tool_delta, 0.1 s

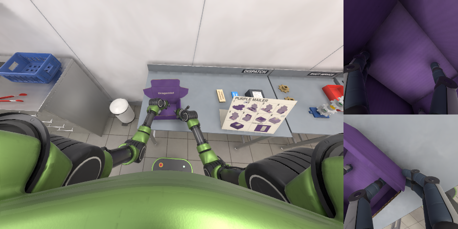R 72 879 413, 2 98 21, 74 13 -66, 28, tips 0 -35 145, 12 11 146, -12 10 145. L -76 899 483, -8 99 7, 76 2 65, 126, tips 0 75 145, 12 -74 147, -12 -74 147. Base. Camera 916, 0 90 44, 100 0 0

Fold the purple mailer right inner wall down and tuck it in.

R502501501515485505481t500507499i500495498m500495499 L496498509499500500491t500499501i500500501m500509504 B500500500
